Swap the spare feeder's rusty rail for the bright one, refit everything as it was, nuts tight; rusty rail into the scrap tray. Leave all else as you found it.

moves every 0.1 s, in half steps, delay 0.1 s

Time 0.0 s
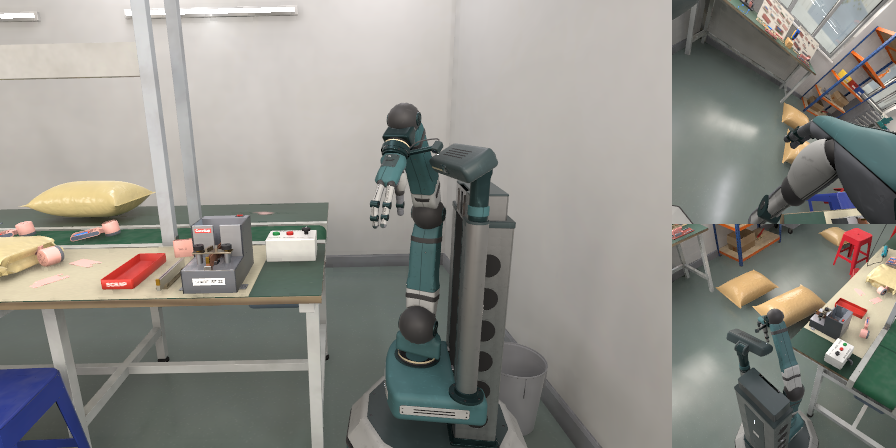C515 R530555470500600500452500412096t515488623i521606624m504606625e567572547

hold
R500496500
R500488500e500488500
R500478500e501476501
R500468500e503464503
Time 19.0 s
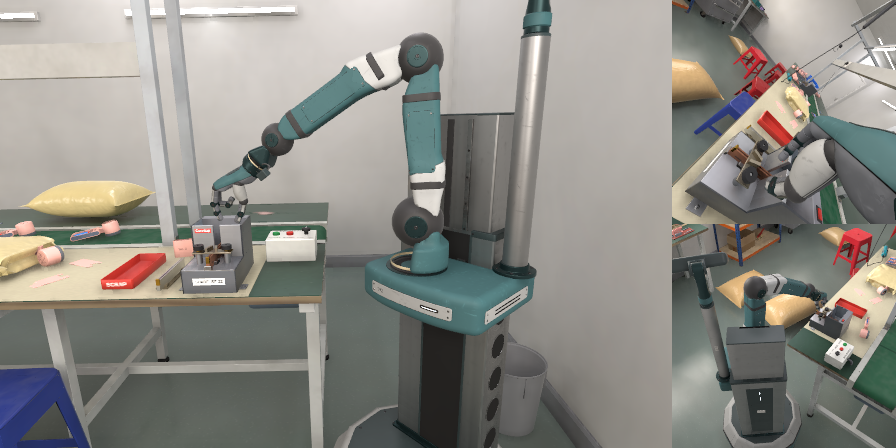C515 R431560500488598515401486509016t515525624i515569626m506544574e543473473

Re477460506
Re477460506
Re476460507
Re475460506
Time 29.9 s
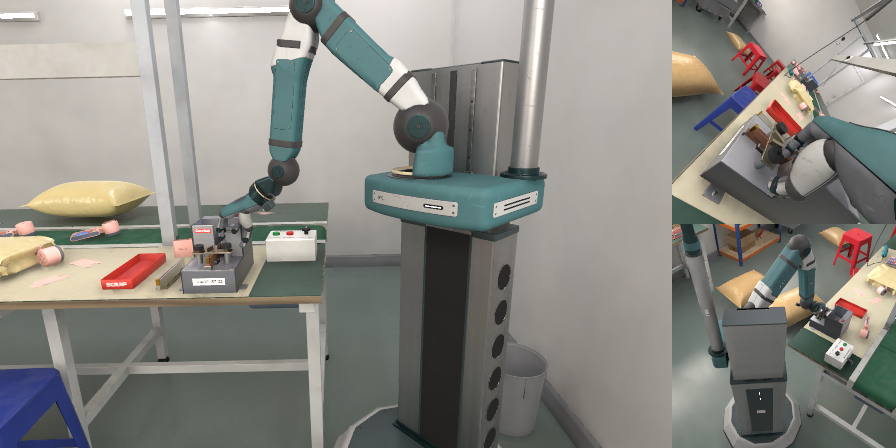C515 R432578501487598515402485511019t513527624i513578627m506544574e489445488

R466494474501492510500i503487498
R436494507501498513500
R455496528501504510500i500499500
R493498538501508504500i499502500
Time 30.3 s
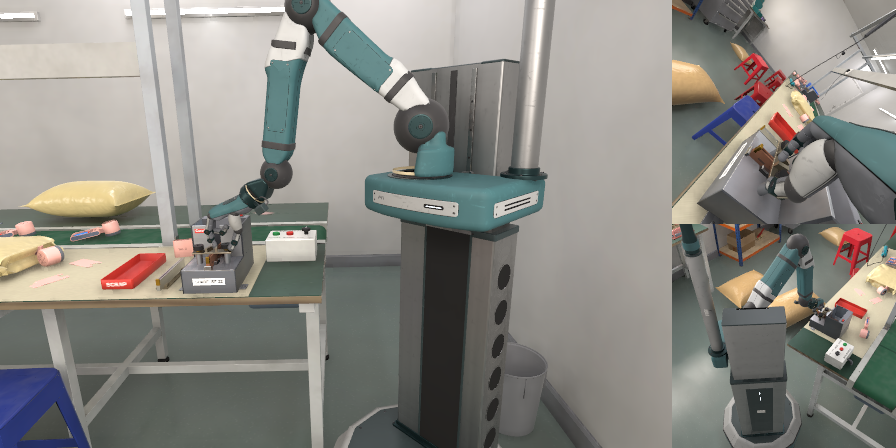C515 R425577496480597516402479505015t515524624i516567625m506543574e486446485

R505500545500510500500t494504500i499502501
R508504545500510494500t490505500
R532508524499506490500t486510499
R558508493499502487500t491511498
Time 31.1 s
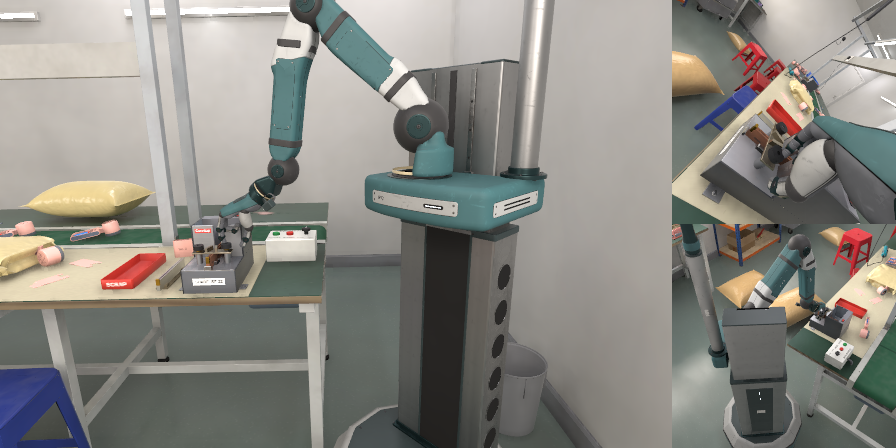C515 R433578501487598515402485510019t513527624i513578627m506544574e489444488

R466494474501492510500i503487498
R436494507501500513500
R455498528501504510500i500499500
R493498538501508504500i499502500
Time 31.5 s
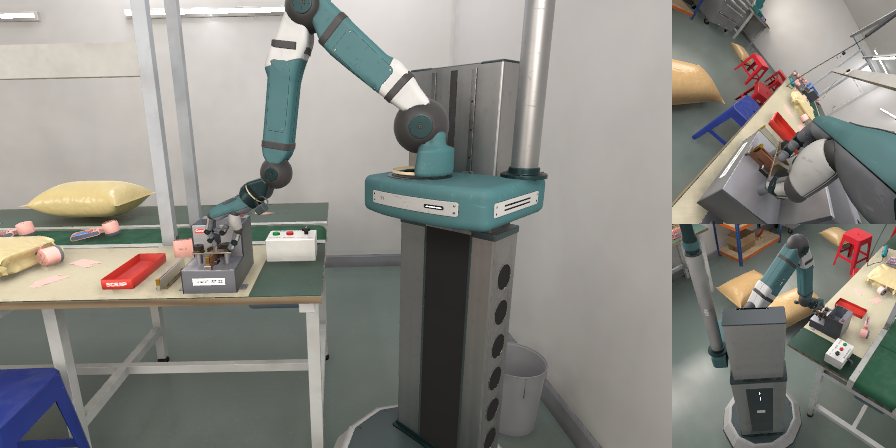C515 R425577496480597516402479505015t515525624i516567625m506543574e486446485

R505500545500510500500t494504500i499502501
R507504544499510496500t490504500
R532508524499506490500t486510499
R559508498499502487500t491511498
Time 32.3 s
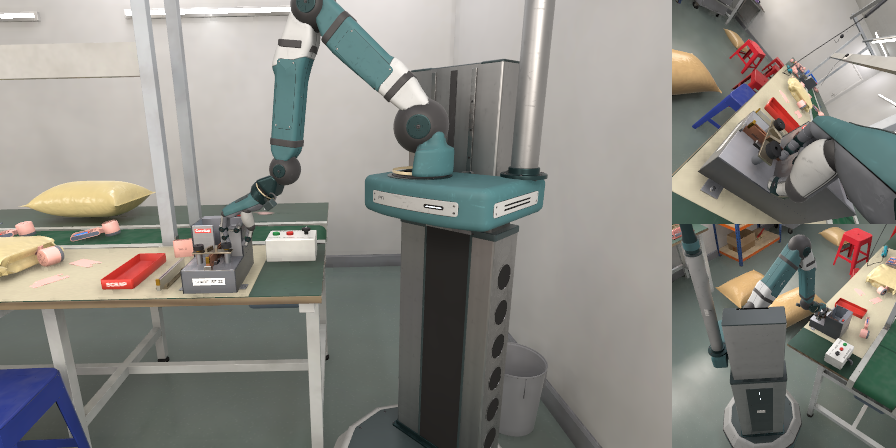C515 R434578503487598515402485513016t513526624i515571626m506544574e489444489

R501500496
R494500480500494500500i500497499
R489500463500490500500i501496499
R490498450500488503500
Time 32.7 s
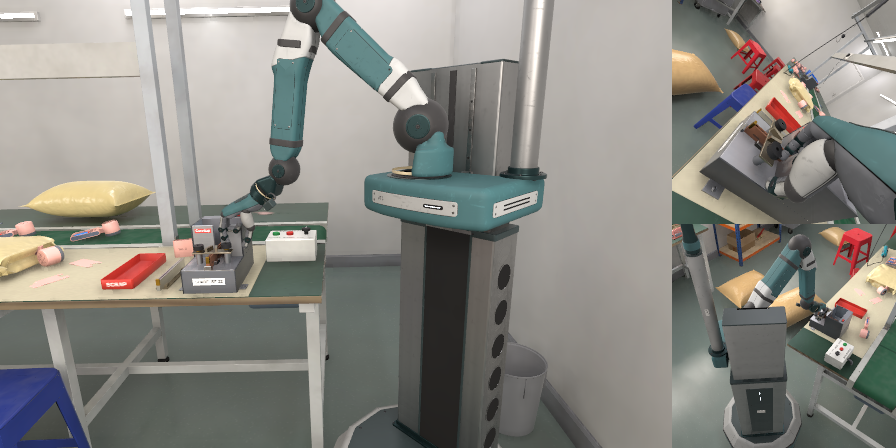C515 R434578502487598515402486512018t515525624i514572626m506544574e489444489

R490496448501488504500i502488499
R466494472501492510500i503485498
R438494505503498514500i501490499
R455498528501504510500i500500501
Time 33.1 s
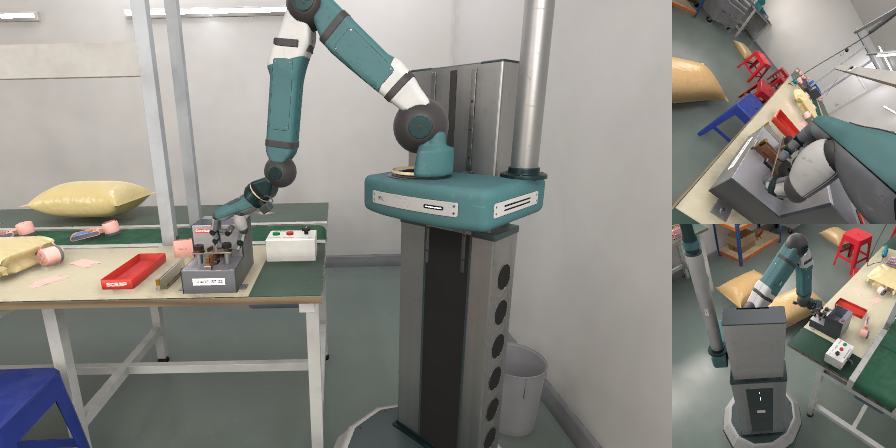C515 R429577495482597515402481505015t515525624i516567625m506543574e487445485

R491498537500508503500i499504501
R504500544500510500500t494504500
R505504545499508496500t490505500
R521508524499504490500t486510499
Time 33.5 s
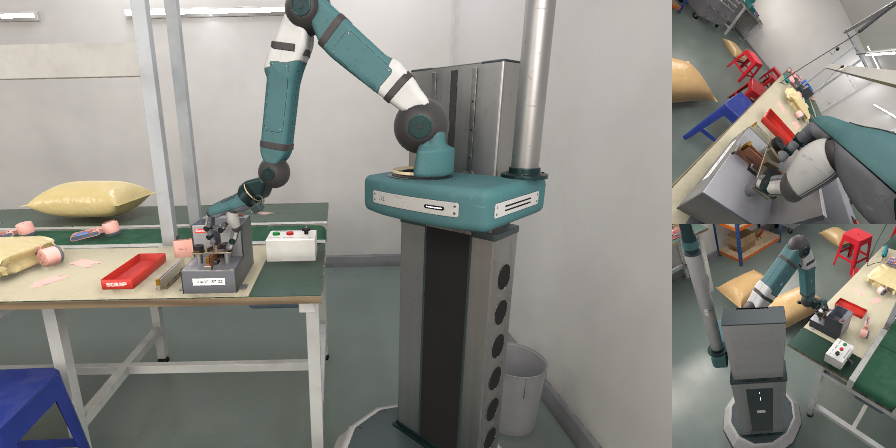C515 R425576501481597516403479510024t527517625i515568625m506544574e487446488

R540508492499500487500t491512498
R534502469499494493500t498503499
R512500463500492497500t502499500
R497500463500492500500
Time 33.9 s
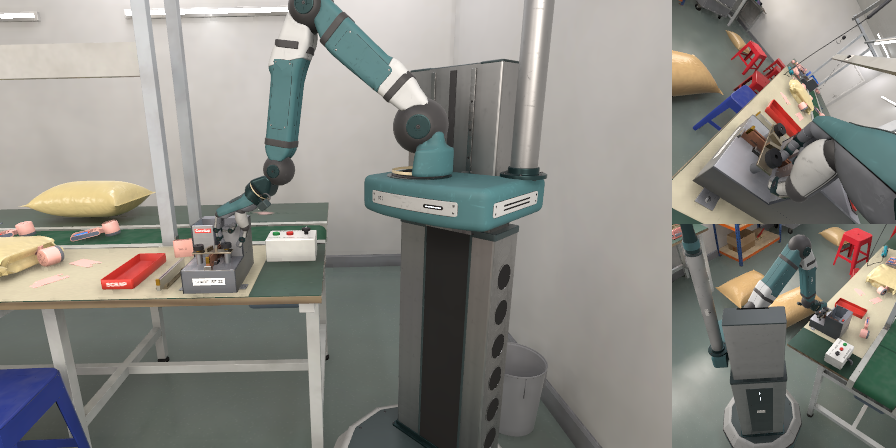C515 R431577502487598515402485511015t512527624i515571626m506544574e489445488

R493498465501492504500i501494499
R482494482503496511500i501494499
R469494503503500514500
R476496521501504510500i499500500
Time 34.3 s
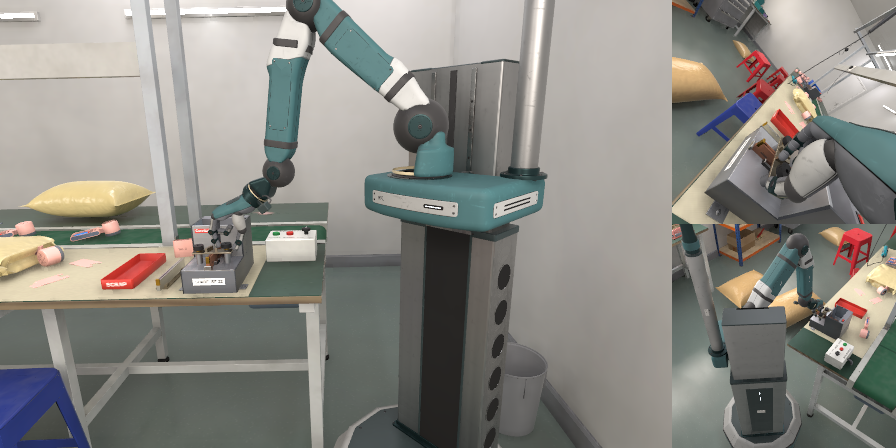C515 R429577496482597515402481506016t515525624i515568625m506543574e487445485

R493500532500508503500i499501500
R501500538500508497500
R504504535500508494500t496505499
R517506517499504490500t498506499
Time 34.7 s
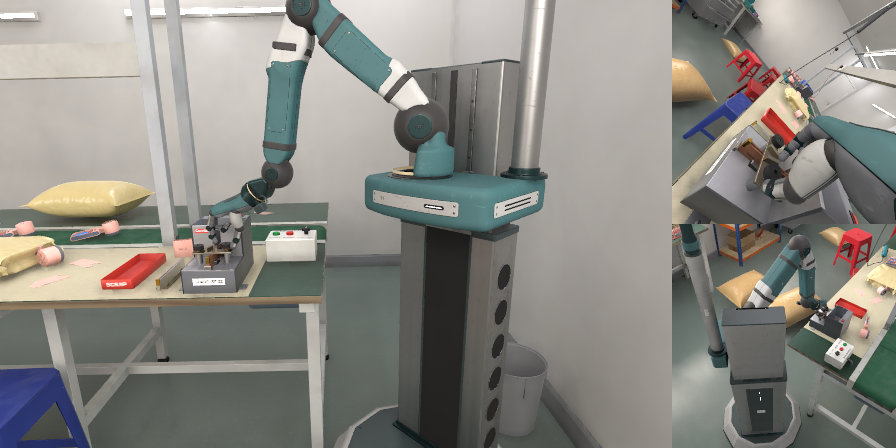C515 R426576501480597517403479510020t516521625i515569625m506543574e487446488

R533506496496500487500
R527504479497496491500t500500501
R507502468500492497500
R497500463501492501500t501499500i501498500
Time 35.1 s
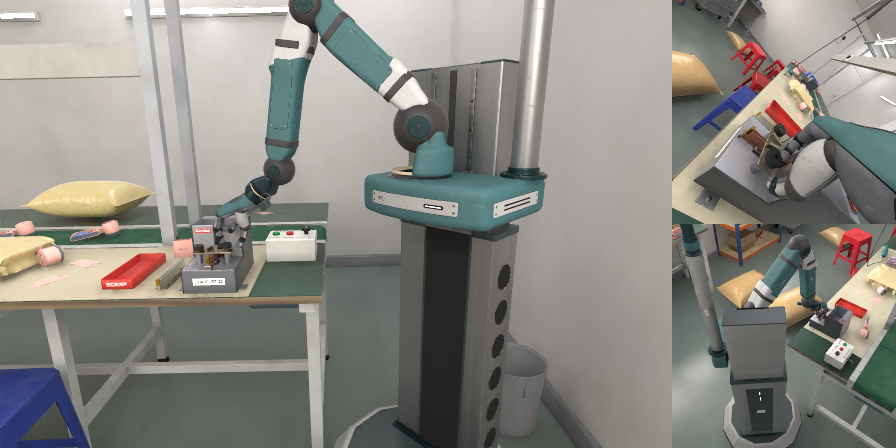C515 R431578501487598515402485511016t514526624i514571625m506544574e489445488

R495498466500492506500i502494500
R480494483501496510500i501494500
R467494504501500513500
R474496520501504510500i499500499
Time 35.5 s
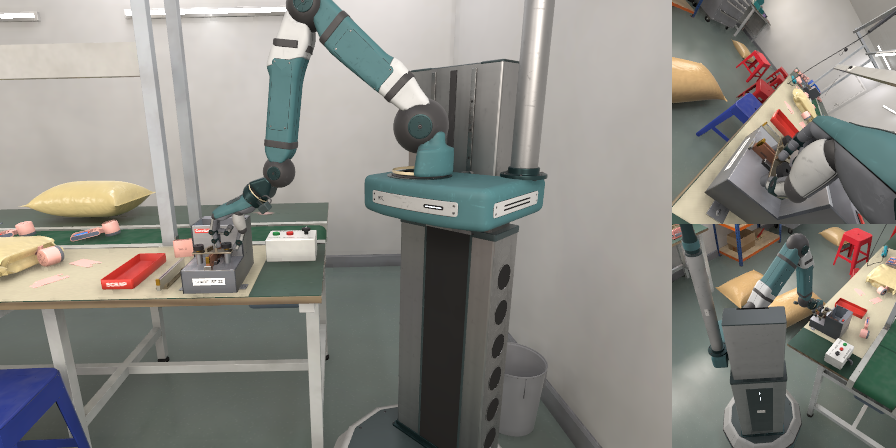C515 R429577496483597515402481506016t515525624i516569626m506543574e487445485

R491498531501506504500
R501500538500508497500
R504504535499508493500t498506500i500501501
R520506517499504490500t499506500
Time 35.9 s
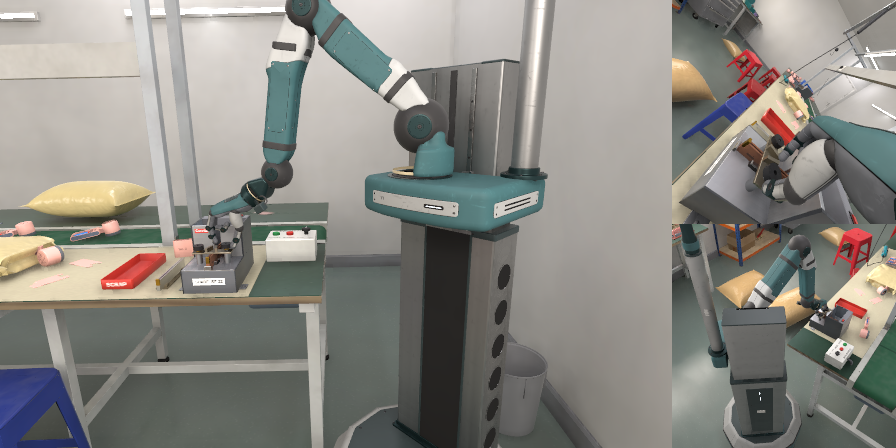C515 R426576501480597517403479510021t515520625i515568625m506544574e487446488

R534506497497502489500t500504500
R523502486497498491500t500501500
R502498484499496496500t500499500
R489500486499496493500i500499499
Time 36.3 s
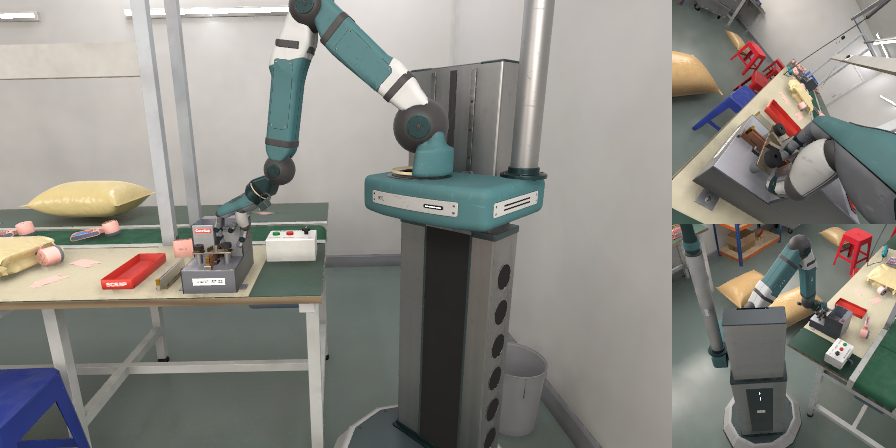C515 R431577502487598515402485512016t515526625i515570626m506544574e489445488

R486502489497496489500i500498499
R490502493i500498499
hold
hold
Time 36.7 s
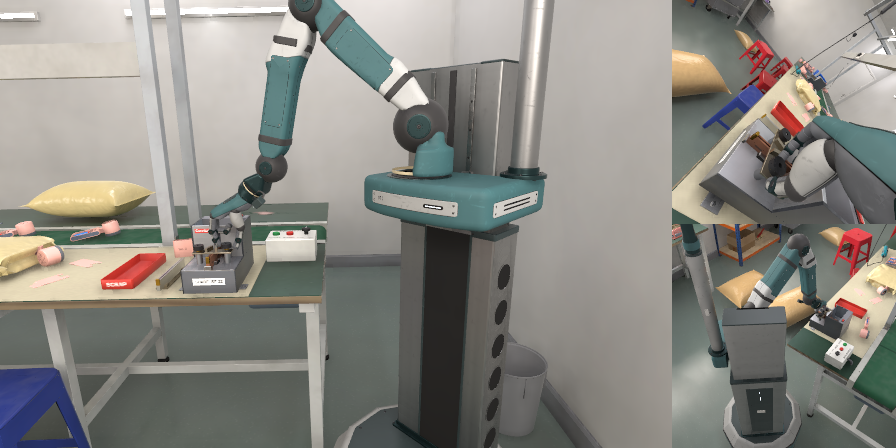C515 R429578500492599514401491509016t515525625i515568625m506544574e489444487

Rt501506500i500496501
Ri501490501
Ri500493500
Rt500502500i500502499
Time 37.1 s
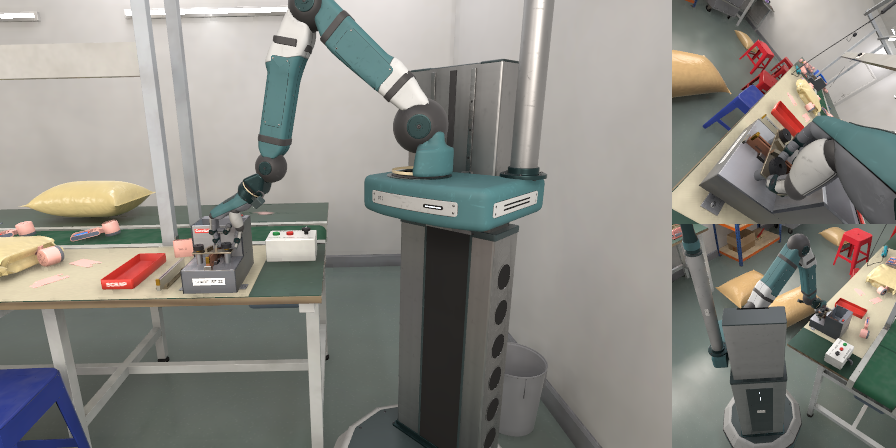C515 R428578500492599514401491509011t515529625i515566626m506544574e489444487

Rt500509497i501489496m500500499
Rt501517494i503480493m500500497
Rt502523492i504473491
Rm500500497
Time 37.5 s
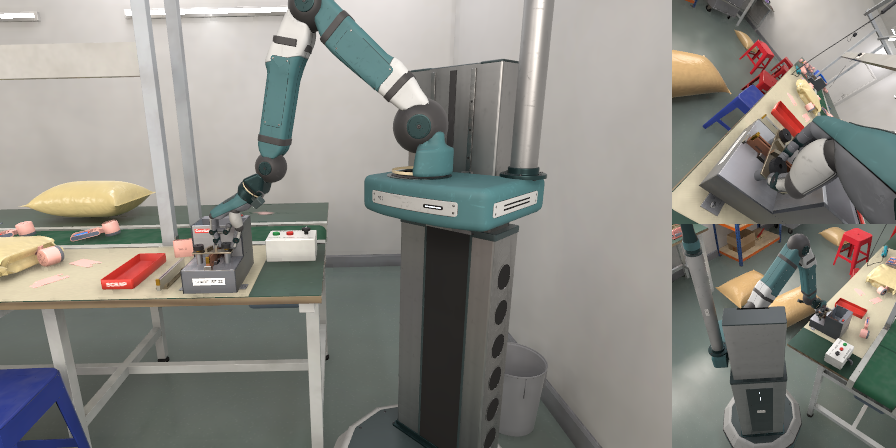C515 R428578500492599514401491509008t515531624i515565625m506544573e489444487

Rm500500497
Rm500500497
Rm500500497
hold
R501496499m500500497
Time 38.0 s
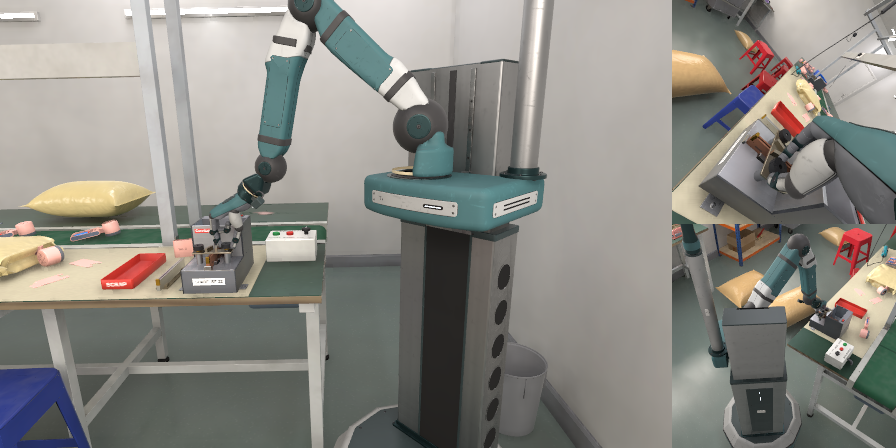C515 R428578500492599514401491509008t515531624i515564626m506544568e489444487

R501492499
R503484500
R503478497m500500497
R507480487500496500500
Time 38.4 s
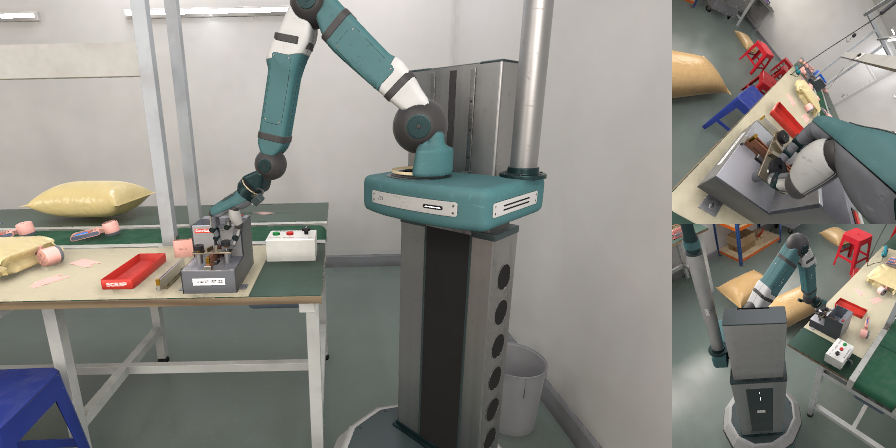C515 R428575500492599514401491509008t515531624i515563626m506544566e490443486

R511488475500494500500
R514508463499492499500
R516528459500492497500
R511546472499494496500
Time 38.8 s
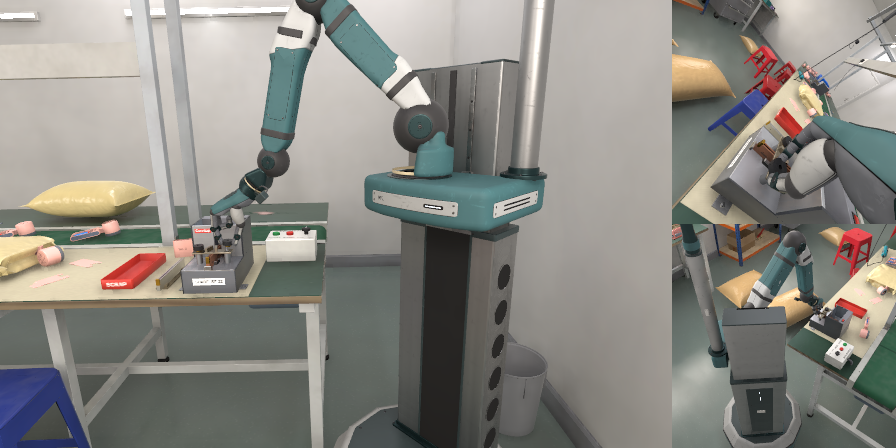C515 R431575494492599513400492505008t515531624i515563626m506544563e492441484

R503554489499498496500
R499548499499500496500
R500532500
R501516499t503523492m500501499
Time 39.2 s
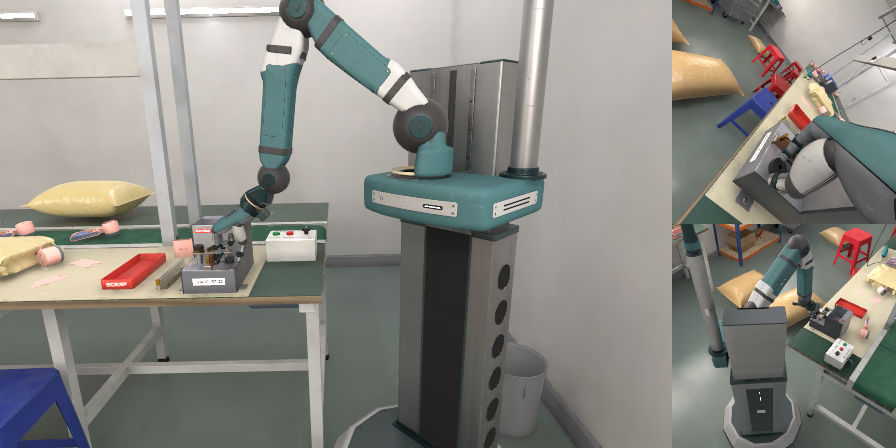C515 R432585491495599512400495503008t515531624i515563626m506544563e484448484

hold
hold
hold
Rt501512496i502487496
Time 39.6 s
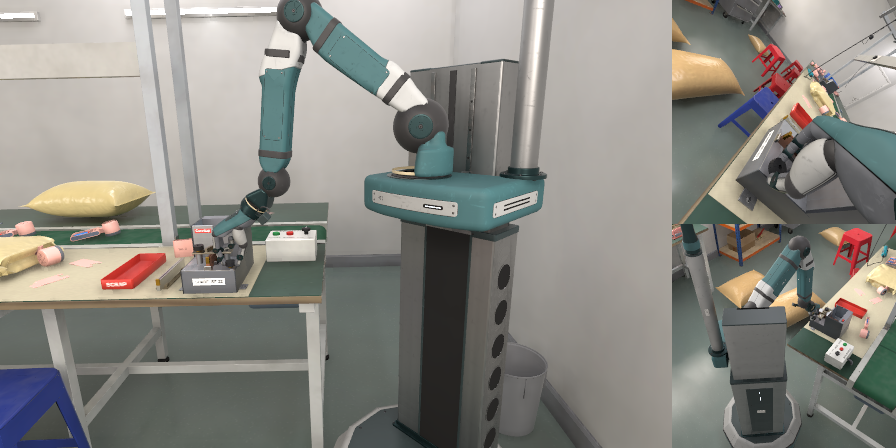C515 R432587491495599512400495503008t515531624i515563626m506545562e483450484

Rt499500500i500499500
Rt500498500i500502500
Rt500496500i500504500
Rt500492500i500508500m500500502
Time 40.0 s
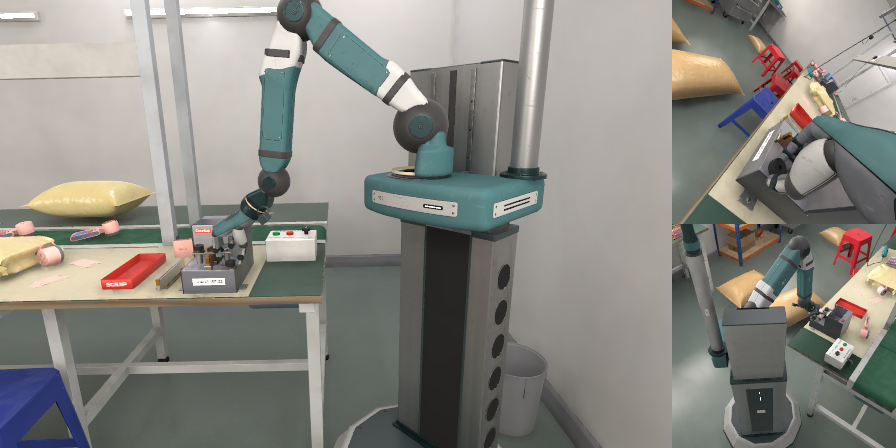C515 R432587491495599512400495503012t515528624i515565626m506545562e483450484

Ri500507499m500499507
Rt500496500i500504499m500498508
Rm500499508
Rm500500505
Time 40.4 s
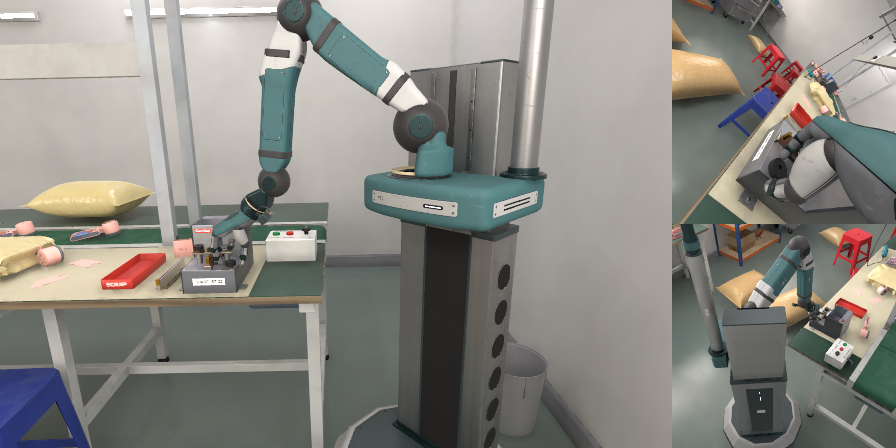C515 R432587491495599512400495503021t515522624i515572625m506543569e483450484

Rt500501500m500501504
R500496500i500499500
R500490500
R500476500t500503500
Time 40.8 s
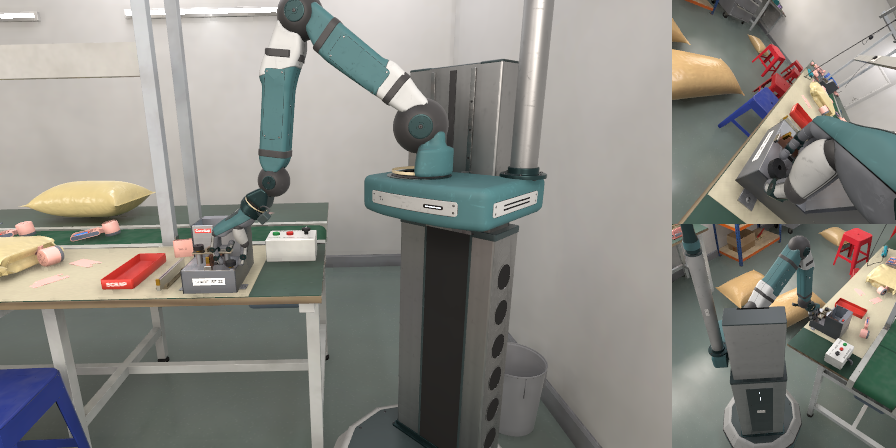C515 R432586491495599512400495503020t515522624i515572625m507544574e483449484

R500456500t501510498i501492499m500500498
R490444504500500497500t500503500i500498500m499500500
R472446514499502493500t501511498i501490498m500500498
R447462529497504489500t500496501i500502501m500500501
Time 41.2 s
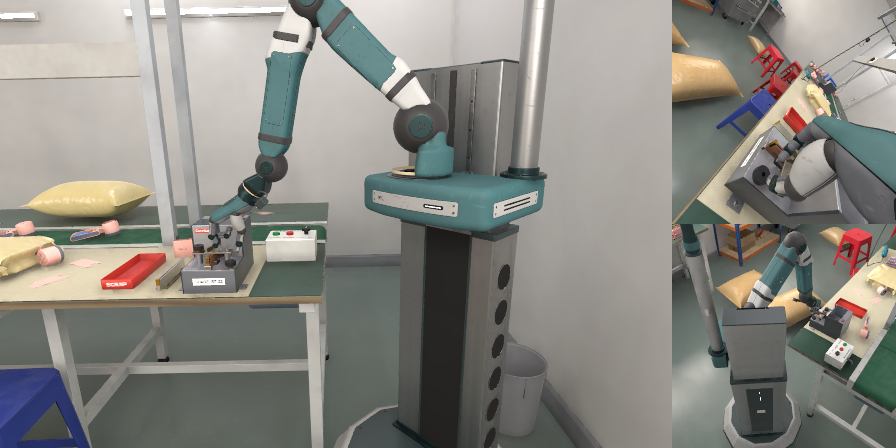C515 R431577492496599512400496503012t515528624i516567625m506544573e489443483

R423482542497506483500
R412498548496506479500
R412500548494506480500
R429508539497506486500t500499500
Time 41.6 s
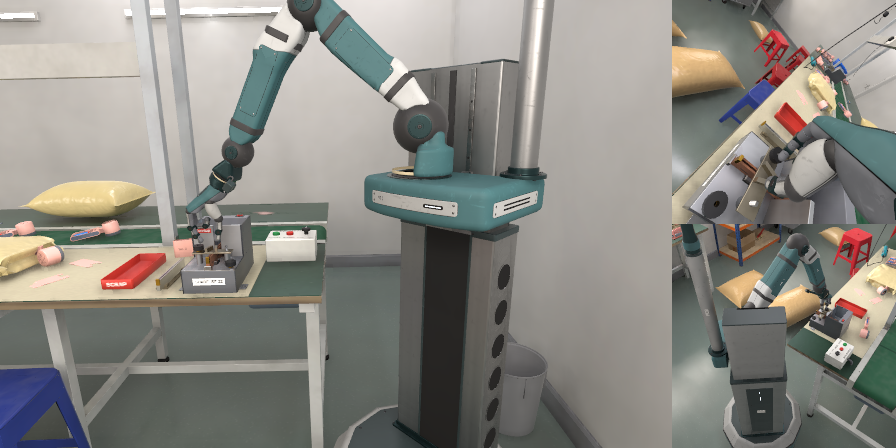C515 R415573500510599509401510507016t515525624i516569626m506544574e488444485

R456524527497504491500
R499526510499502493500
R547512493499500493500
R557498478499498496500
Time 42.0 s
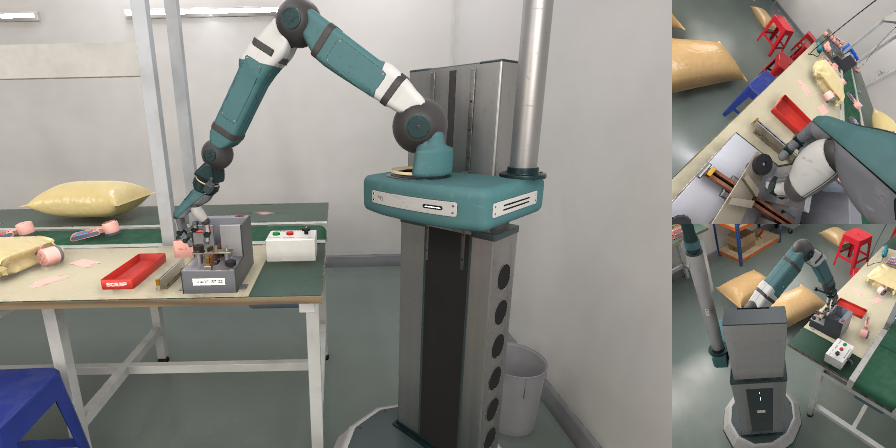C515 R410577505518598507402518510016t515525624i516569626m506544574e482452489

R524496465499494499500
R497502455500490500500i500496499
R495504446500488500500i502491499
R482506456501490501500i503486499
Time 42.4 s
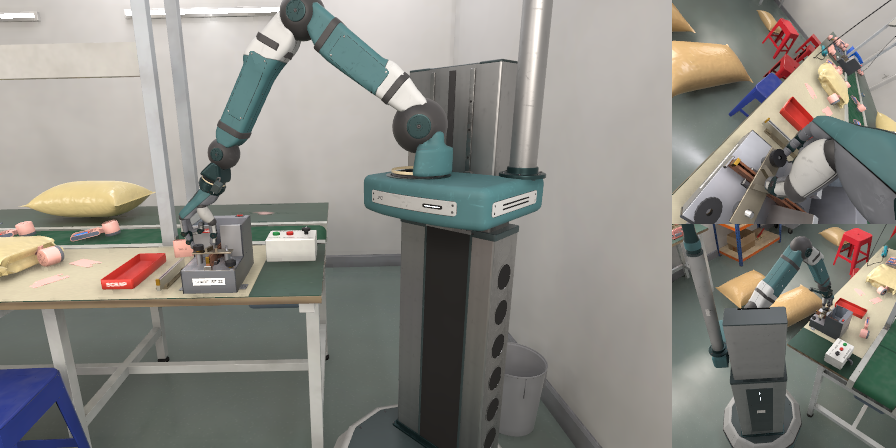C515 R413577499518598508402518506022t515525624i513580626m506544574e484449486

R446508486501496504500i503485498
R441506517499502504500i501494499
R473504532500506503500i499501500
R501498541501508501500i499503501
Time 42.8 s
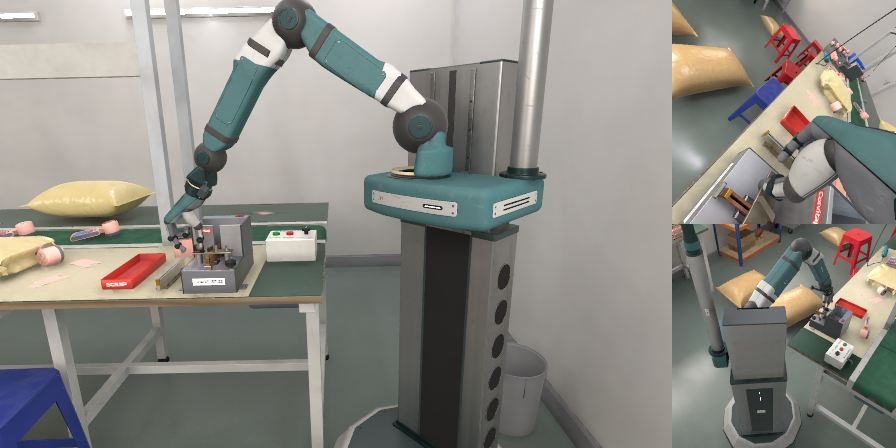C515 R405578497517598508401516504020t520520625i516565625m506544574e480453485

R505498548500508500500t493506499
R518498535500506497500t492509499i500502500
R554496509499504496500t492512498
R561494479499498496500t497505499
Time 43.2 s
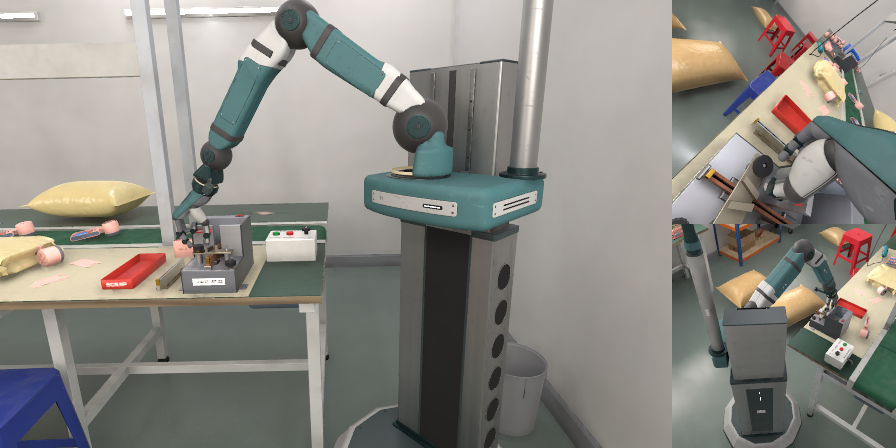C515 R409578505518598507402518509017t516524624i515568625m506544574e481452488

R527494462500494497500t499500500
R499502456500490500500t502498501
R495504446500488500500i502491500
R482506456501490501500i503486499
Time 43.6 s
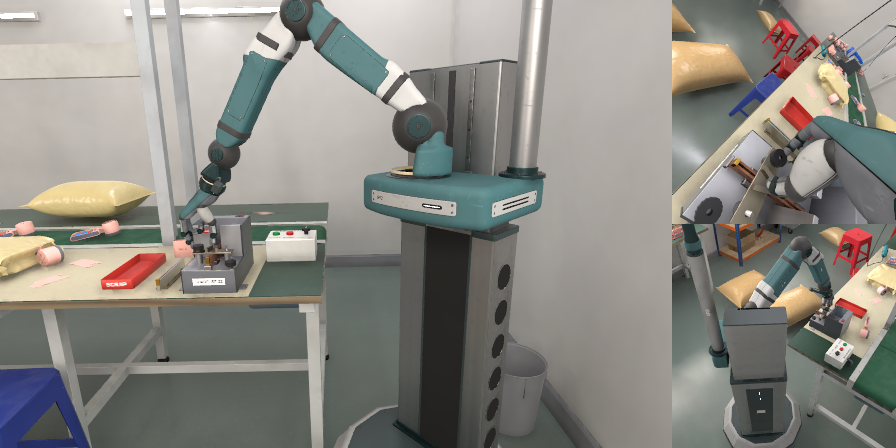C515 R414577499518598508402518505021t514526624i513580626m506544574e484449486

R446508486500496503500i502484499
R439506518500502503500i501494499
R473504535500506503500i500501500
R501498541500508503500i499504500
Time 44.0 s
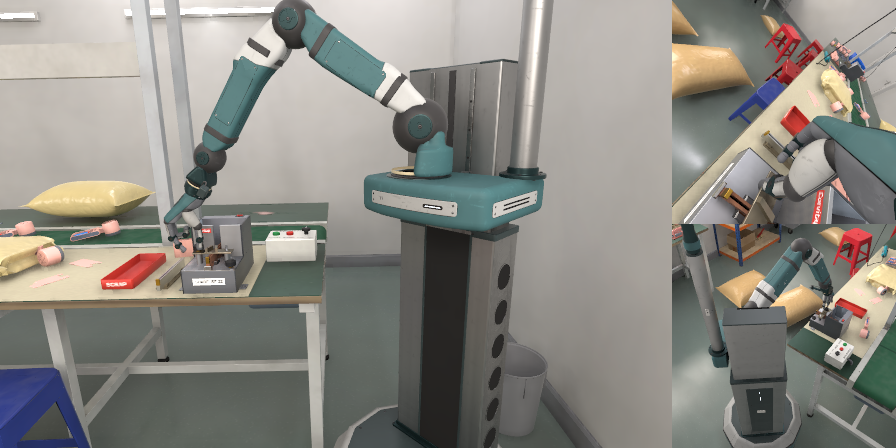C515 R405578497517598508401517504019t520520625i516565625m506544574e480453485

R504498547500508500500t493506499
R520498537500506497500t489509498
R554494512499504496500t491512498
R560494481499500496500t496505499
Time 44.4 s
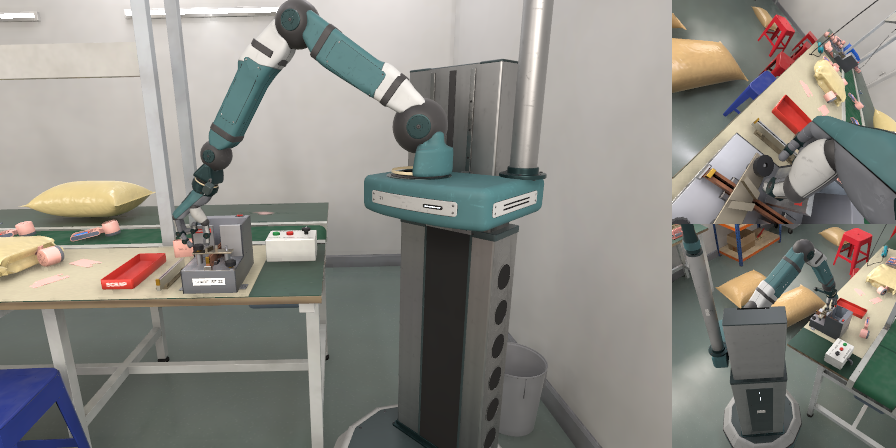C515 R409578505518598507402518509017t515524624i515569625m506544574e481452488

R527494462500494497500t500500501
R499502456500490500500t501498501
R493506445500488500500i502492499
R482506453501490501500t501499500i503487499
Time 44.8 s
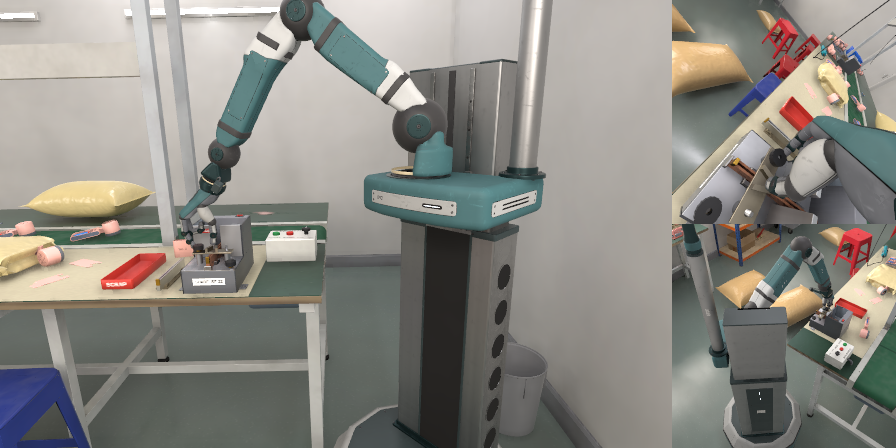C515 R414577499518598507402518506021t514525625i513580626m506544574e484448486

R448506484501494504500i503485499
R439506518500502503500i500494500
R473506535499506501500i499501500
R500500534500506503500
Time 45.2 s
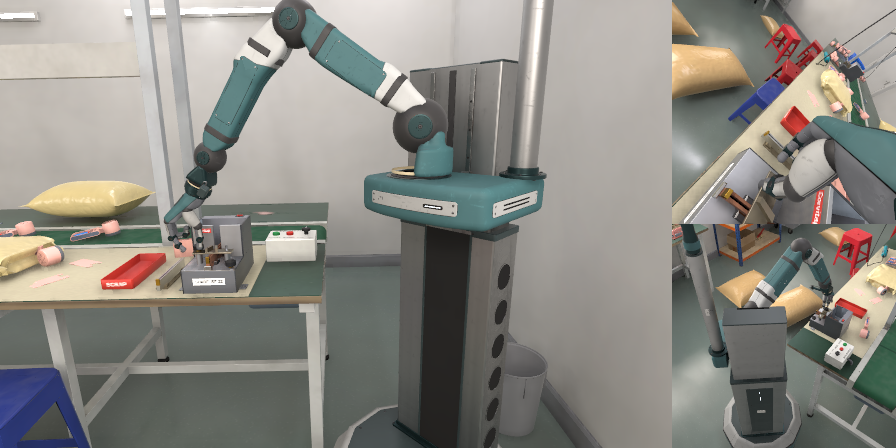C515 R405578497517598508401517504020t520520625i516566625m506544574e480453485

Rt493506499
R497500511t492509498
R496500504t491511498i500501500
Rt490513498
